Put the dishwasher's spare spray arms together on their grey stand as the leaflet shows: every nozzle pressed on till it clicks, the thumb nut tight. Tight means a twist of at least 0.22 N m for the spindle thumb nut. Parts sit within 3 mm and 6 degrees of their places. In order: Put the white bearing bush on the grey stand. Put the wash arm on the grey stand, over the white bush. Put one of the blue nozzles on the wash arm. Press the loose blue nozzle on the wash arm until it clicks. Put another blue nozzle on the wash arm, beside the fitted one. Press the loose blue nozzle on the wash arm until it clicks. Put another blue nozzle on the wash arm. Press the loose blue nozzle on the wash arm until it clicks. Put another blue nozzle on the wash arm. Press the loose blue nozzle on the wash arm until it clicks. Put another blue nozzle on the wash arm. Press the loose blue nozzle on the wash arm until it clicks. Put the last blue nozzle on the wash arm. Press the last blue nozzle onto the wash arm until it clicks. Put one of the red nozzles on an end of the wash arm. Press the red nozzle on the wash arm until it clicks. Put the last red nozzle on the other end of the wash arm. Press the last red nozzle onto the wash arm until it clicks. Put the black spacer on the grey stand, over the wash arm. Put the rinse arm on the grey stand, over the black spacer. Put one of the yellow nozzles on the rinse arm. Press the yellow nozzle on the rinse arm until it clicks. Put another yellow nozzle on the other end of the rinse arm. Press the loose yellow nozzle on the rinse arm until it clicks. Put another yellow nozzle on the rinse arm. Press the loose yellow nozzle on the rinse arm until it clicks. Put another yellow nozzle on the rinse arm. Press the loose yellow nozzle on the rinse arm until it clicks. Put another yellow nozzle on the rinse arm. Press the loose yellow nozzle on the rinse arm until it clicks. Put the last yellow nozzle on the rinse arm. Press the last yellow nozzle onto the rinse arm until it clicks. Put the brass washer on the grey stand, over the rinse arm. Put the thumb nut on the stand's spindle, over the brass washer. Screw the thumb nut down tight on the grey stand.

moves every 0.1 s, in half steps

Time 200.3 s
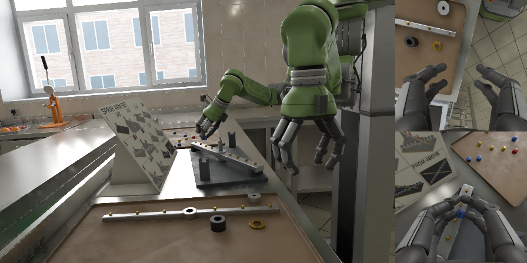C511 R507556513452580537561500579000t518493646i518506646m482513646r482483647e593524540 L555544371500600500599500516055t519536646i518465646m482464646r482535646e596509430

hold
hold
hold
R500498502
hold
R500500504
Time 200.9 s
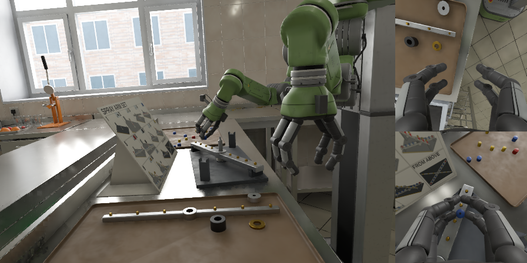C511 R507556513452580537561500579000t518493646i518506646m482513646r482483647e593524540 L556544371500600500599500516055t519536646i518465646m482464646r482535646e596509430

hold
R502498502
hold
R496500506e496512498
R485506515e490514503
R481510519e490508505
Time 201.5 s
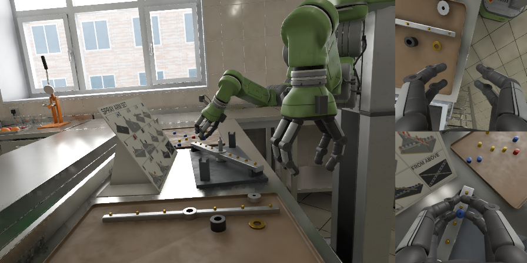C511 R505557515452580537561500579000t518493646i518506646m482513646r482483647e592526540 L556545371500600500599500516055t519536646i518465646m482464646r482535646e596510430

R483510517e492504505
R491510513e496504504
R498508506
R502508502
R502508502
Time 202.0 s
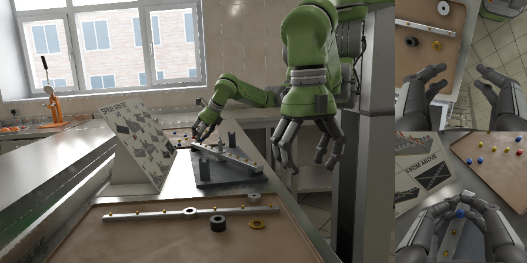C511 R502560517453580537561500579000t518493646i518506646m482513646r482483647e591527541 L556544371500600500599500516055t519536646i518465646m482464646r482535646e596509430

R502506502
hold
hold
hold
Rm500503499r500497499
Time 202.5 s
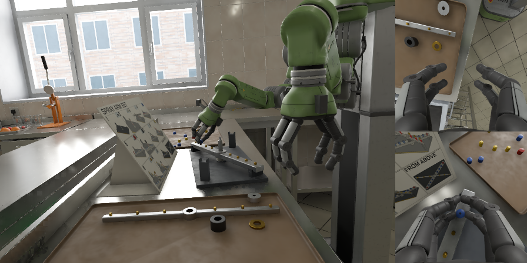C511 R502561517452580537561500579000t518493646i518506646m482513646r482483647e591527541 L556544371500600500599500516055t519536646i518465646m482464646r482535646e596509430

hold
hold
Rm500504500r500496500
Rm500505501r500495501
Rr500494501
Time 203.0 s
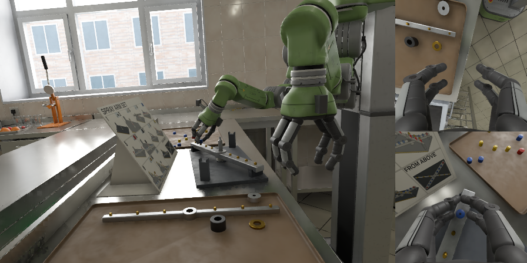C511 R502561517452580537561500579000t518493646i518506646m482519646r482477646e591528541 L555544371500600500599500516055t519536646i518465646m482464646r482535646e596509430

hold
hold
hold
R502478502
R502462502
R502472502
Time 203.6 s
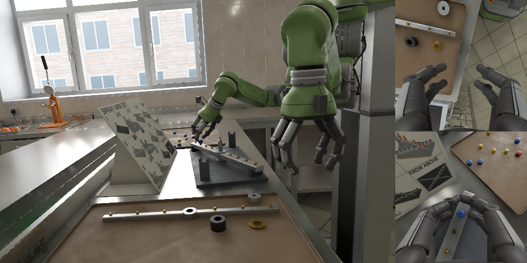C511 R502557517452580537561500579000t518493646i518506646m482520646r482474647e591526541 L555544371500600500599500516055t519536646i518465646m482464646r482535646e596509430

R502490502
hold
hold
R500500502t500496501i500506501m500498500r500503500
R498500502m500496500r500509500
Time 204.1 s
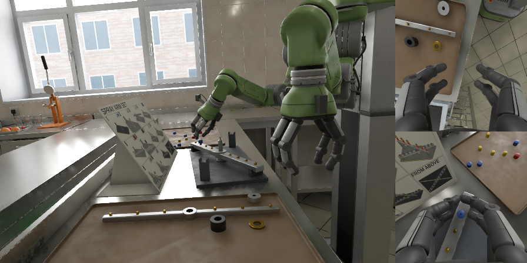C511 R502556517452580537561500579000t518491646i518508646m482520646r482475647e590525541 L555544371500600500599500516055t519536646i518465646m482464646r482535646e596509430

R500502502r500512500
Rt500498500m500496500r500512500
R502502502m500496500r500506500
Rm500496500r500504500
R502500502t500501500i500498499m500499500r500502499
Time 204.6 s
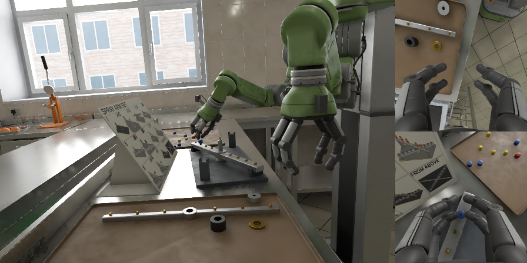C511 R502557517452580537561500579007t518488647i518512647m482514646r482487647e590525541 L556544371500600500599500516055t519536646i518465646m482464646r482535646e596509430

R502502502t500501500i500500499m500497500r500502500
R502508502t500499500
R504512502t500499500i500501500
R504514502
R502514502
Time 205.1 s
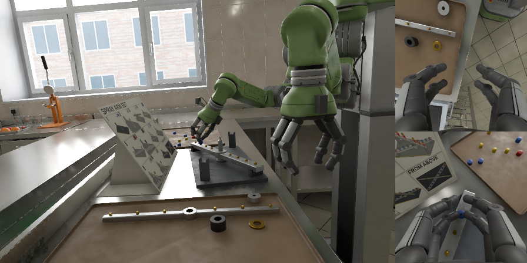C511 R502559517452580537561500579008t518488647i518512646m482512646r482488647e591527541 L556544371500600500599500516055t519536646i518465646m482464646r482535646e596509430

R502516504
R502520504
R502524504
R502526504
Rm500499501
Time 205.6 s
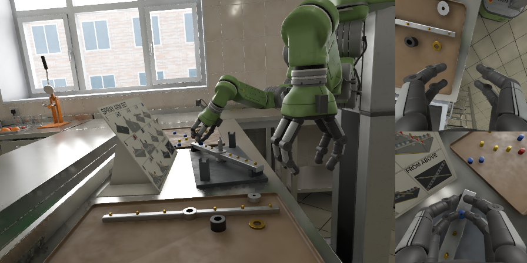C511 R502561517452580537561501579008t518488647i518512646m482513646r482489646e591528541 L556544371500600500599500516055t519536646i518465646m482464646r482535646e596510430

hold
Rm500498501r500499501
hold
R502516504t500497500i500503500m500501501r500496501
R502500504t500491500i500509501m500508501r500489501
R502480506t500489500i500511500m500513500r500484501
R501456512t500492500m500514500r500485500
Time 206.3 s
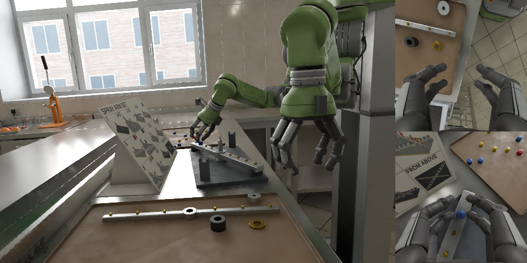C511 R502559517453580537561500579025t518479647i518520647m482520647r482478647e591527541 L555545371500600500599500515055t519536646i518465646m482464646r482535646e596510430

R502440524500498502500m500506500r500494500
R502446556i500502500m500501500r500501500
R500458588500496500500
R497470606500494500500r500503500
R497480612500494500500
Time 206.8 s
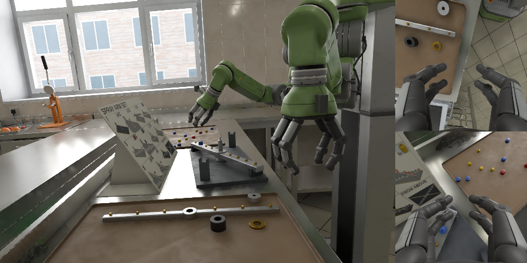C511 R501547537450580534557501582030t518477647i518523646m482524647r482476647e594526550 L556544371500600500599500516055t519536646i518465646m482464646r482535646e596509430

R497486612502496500500
R499490610502496500500
R501494610500494500500
R503498612500494500500
R503500614502494500500
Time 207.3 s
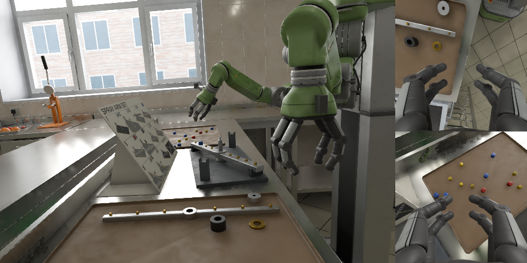C511 R501545567449580531553501585030t518477647i518523646m482524647r482477647e599529563 L556544371500600500599500516055t519536646i518465646m482464646r482535646e596509430

R505502614502494500500
R505504614500494500500
R507506614500494502500
R509510612502494502500
R511512612502494500500
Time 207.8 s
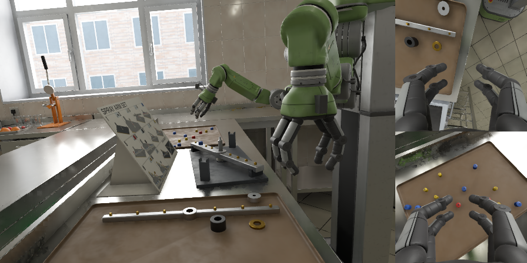C511 R502547598447580528547500588030t518477647i518523646m482524647r482477647e604533573 L556544371500600500599500516055t519536646i518465646m482464646r482535646e596509430

R513514609500494500500e506502530
R517516611500494500500e506502530
R521520609500494500500e504506530
R523524607502492502500e504506530
R529528604502492502500
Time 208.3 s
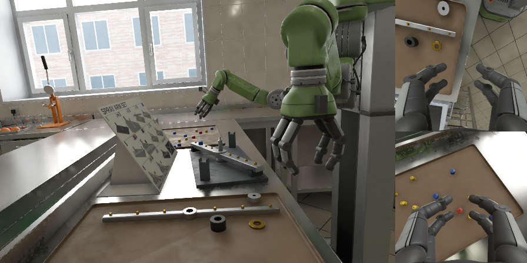C511 R507553628445580524540500592030t518477647i518523646m482524647r482477647e605534581 L556544371500600500599500516055t519536646i518465646m482464646r482535646e596510430

R537536602500494500500
R544542587500496500500
R549546571502496500500
R549544545
R544536523500498502500
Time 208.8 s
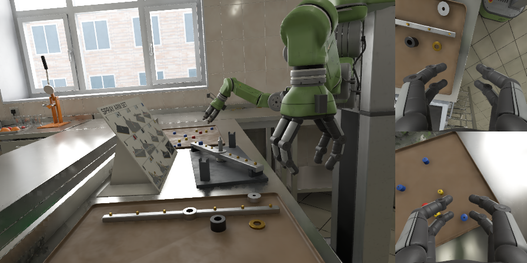C511 R518565646444580522537500593030t518477647i518523646m482524647r482477647e609537586 L556544371500600500599500516055t519536646i518465646m482464646r482535646e596509430

R527520510
R510506503
hold
hold
hold
hold
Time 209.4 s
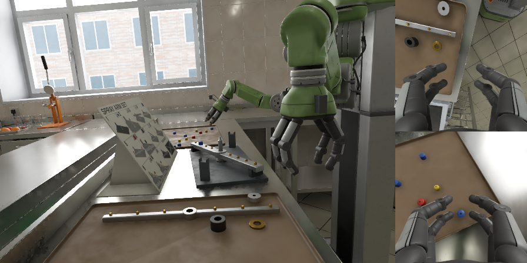C511 R520566647443579522536500593030t518477647i518523646m482524647r482477647e612539585 L555544371500600500599500516055t519536646i518465646m482464646r482535646e596510430

R498518500
R496536500
R498534500
R500524500
R502514502
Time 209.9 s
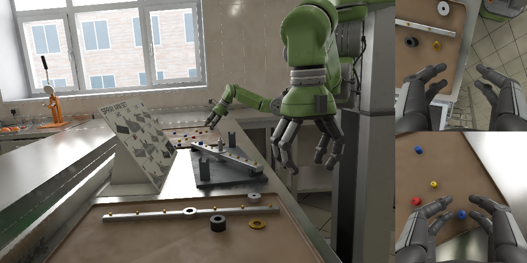C511 R520573647443579522536500593030t518477647i518523646m482524647r482477647e611544585 L555544371500600500599500516055t519536646i518465646m482464646r482535646e596510430

R502506502
hold
R502500500
hold
hold
Rm500499500
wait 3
Rm500499499
hold
hold
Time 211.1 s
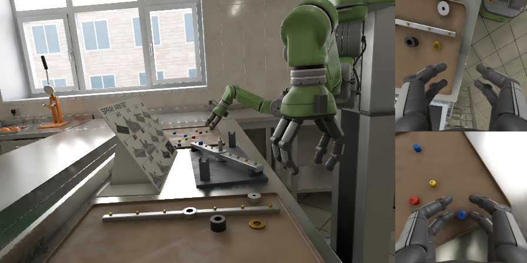C511 R520574646443579522536500593030t518477647i518523646m482522646r482477647e611545585 L556544371500600500599500516055t519536646i518465646m482464646r482535646e596510430

R502502502t500505500i500495500m500496500r500506500
hold
Rt500505500
Rt500505500i500495500m500496500r500506500
R502504502t500505500i500495500m500496500r500506500
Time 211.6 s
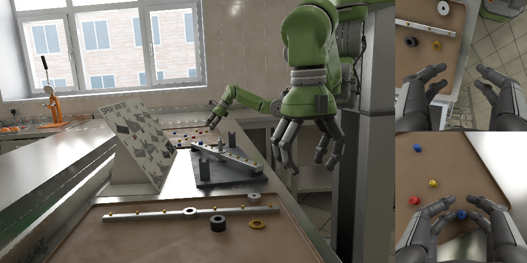C511 R520574646443579522536501593017t518484647i518517646m482518646r482483647e611545585 L556544371500600500599500516055t519536646i518465646m482464646r482535646e596510430

Rt500505500m500496500r500506500
Rt500505500i500495500m500496500r500506500
R502504502t500505500i500495500m500501500r500501499e498512502 Le500498500
Rt500505500i500495500m500501500r500501499
Rt500505500i500495500
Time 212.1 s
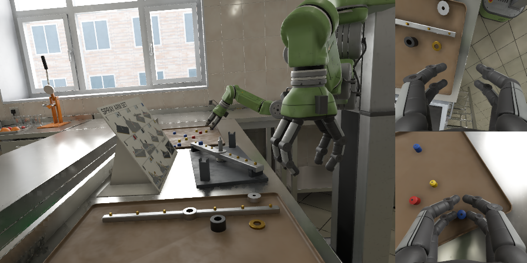C511 R520574646443579522536501593002t518492647i518510647m482517647r482484647e611547585 L556544371500600500599500516055t519536646i518465646m482464646r482535646e596509430

Rt500505500i500495500
Ri500495500r500501500
R500498502t500502499i500497499m500496499r500504499
R494476502t500505497i500492496m500490497r500510497
R484450499t500503498i500496497m500495498r500506498
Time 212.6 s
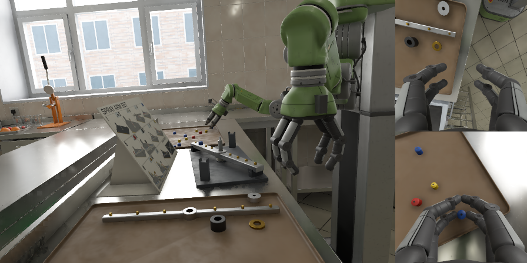C511 R518571646443579522536501593000t518495646i518507646m482516646r482485647e610546585 L555544371500600500599500516055t519536646i518465646m482464646r482535646e596509430

R469436478
R459438453
R457448429t500502499
R464460412
R472468404
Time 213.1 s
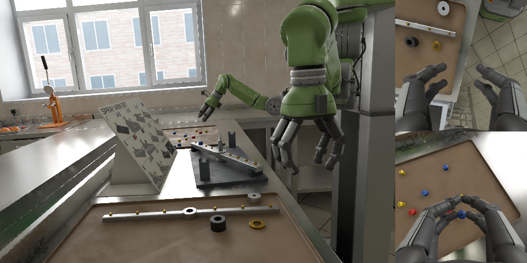C511 R508557629443579522536500593000t518494646i518507646m482516646r482485647e605542584 L555544371500600500599500516055t519536646i518465646m482464646r482535646e596509430

R476472401500500500500
R477478399
R479482399
R483486399
R485486399
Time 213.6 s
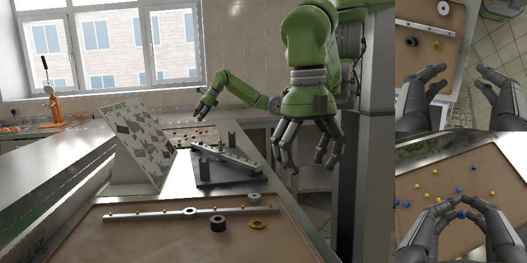C511 R502552601443579523537500593000t518494646i518507646m482516646r482485647e603541576 L555544371500600500599500516055t519536646i518465646m482464646r482535646e596509430

R487488397
R489490396
R491492396
R491494396
R493496396
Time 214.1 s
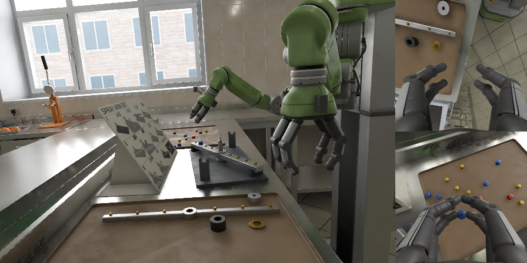C511 R499550575444579523537500593000t518494646i518507646m482516646r482485647e600539568 L556544371500600500599500516055t519536646i518465646m482464646r482535646e596509430

R495496396
R497496396
R501500396
R503502396
R505502397
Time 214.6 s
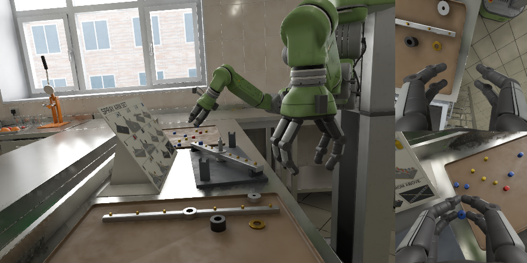C511 R498550543444579523537500593000t518494646i518507646m482516646r482485647e596537558 L556544371500600500599500516055t519536646i518465646m482464646r482535646e596509430

R509502397
R511506397
R517508397
R526512400
R534518412
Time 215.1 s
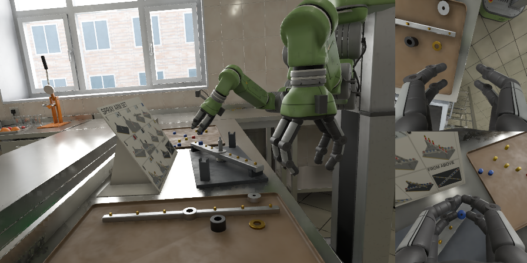C511 R503552514444579523537499593000t518494646i518507646m482516646r482485647e594534545 L555544371500600500599500516055t519536646i518465646m482464646r482535646e596509430

R543522427
R547522453
R542518475i500497499
R526510492
hold
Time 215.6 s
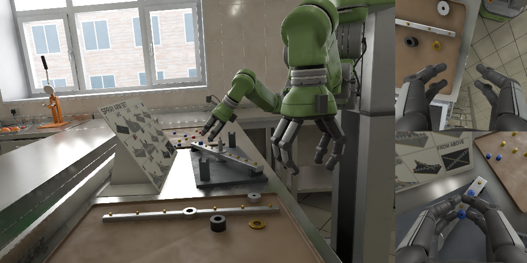C511 R512557505443579522537500593000t518494646i518508646m482516646r482485647e598536542 L556544371500600500599500516055t519536646i518465646m482464646r482535646e596509430

hold
Ri500496498
hold
hold
R488502507
R477506512
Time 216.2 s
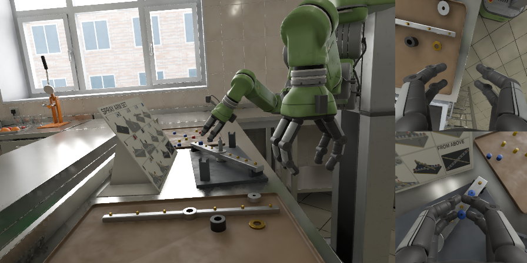C511 R511558505444580522536500593000t518494646i518507646m482516646r482485647e598536542 L556544371500600500599500516055t519536646i518465646m482464646r482535646e596509430

R477508512
R485510509
R492508505
R500508504i500497499
R502508502
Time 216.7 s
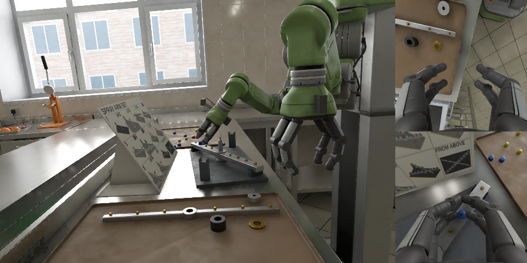C511 R507560506444580522537500593000t518494646i518507646m482516646r482485647e596536542 L555544371500600500599500516055t519536646i518465646m482464646r482535646e596509430

R502508502
hold
Ri500496499m500495499
hold
hold
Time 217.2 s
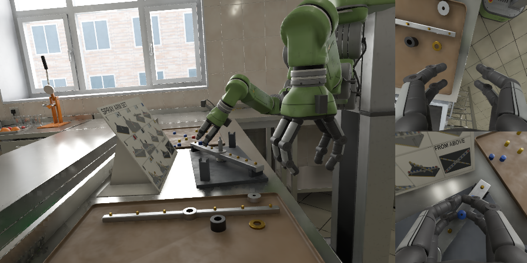C511 R507561506443579522536500593000t518494646i518507646m482517646r482485646e596537542 L556544371500600500599500516055t519536646i518465646m482464646r482535646e596509430

Ri500496498m500503499r500497499
hold
hold
Rm500504500r500496501
Rm500506501r500494501
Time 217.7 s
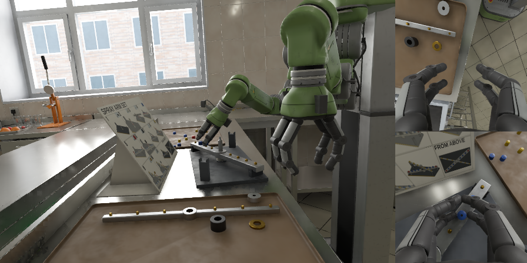C511 R507562506444580522536500593000t518494646i518507646m482520645r482482646e596537542 L555544371500600500599500516055t519536646i518465646m482464646r482535646e596509430

Rr500495501
hold
hold
hold
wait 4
R502478504
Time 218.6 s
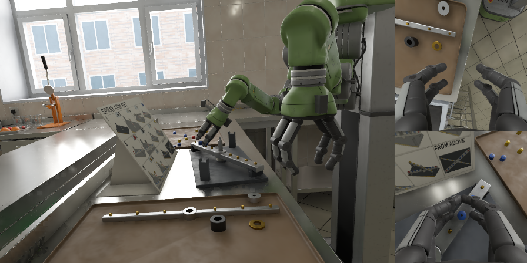C511 R507561507444580522536500593000t518494646i518507646m482525646r482478646e596537542 L555544371500600500599500516055t519536646i518465646m482464646r482535646e596509430

R502460502
R502470502
R502490502
hold
hold
R504500502t500494500i500504500m500495500r500505500
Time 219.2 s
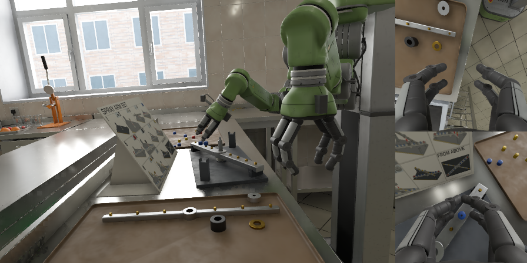C511 R507556507444580522536500593000t518494646i518507646m482525646r482478646e595534541 L555544371500600500599500516055t519536646i518465646m482464646r482535646e596509430

Rm500490500r500511500
R504500502m500489500
Rm500491500r500505500
R502502502i500501501m500496500r500503500
R502502502t500501499i500498499r500502499
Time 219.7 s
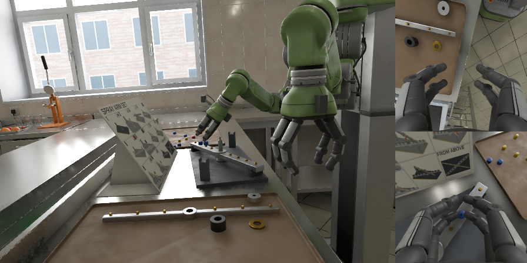C511 R507557506444580522536500593007t518488646i518511646m482513646r482487647e596535541 L556544371500600500599500516055t519536646i518465646m482464646r482535646e596509430

R502502502t500506498i500492497m500494497r500508497
R502502502t500500501i500501500m500498500r500501500
R502506502
R502512502t500497501
R502514504i500502501m500501501
